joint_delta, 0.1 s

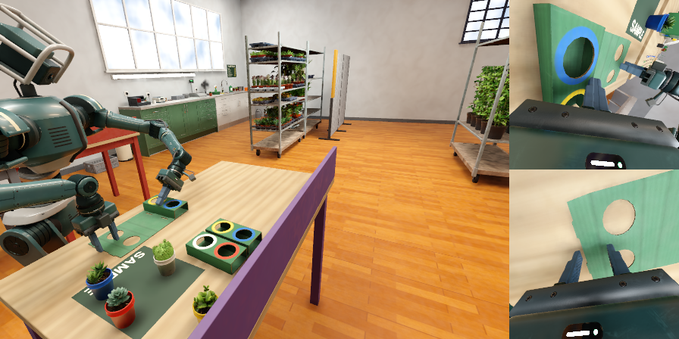R joints 66 72 -95 133 -116 70 -86, 304 -249 22, 5 7 -100, 48 87 9, 46. L joints 70 22 -94 79 -54 57 8, 412 -51 52, -37 -68 -64, -31 -56 77, 0. Torso joints 440. Base. Camera 765 -913 501, 3 93 -36, 100 -5 -4

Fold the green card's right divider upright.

R489491493487488488500500 L496495495495496497500500 B500500500
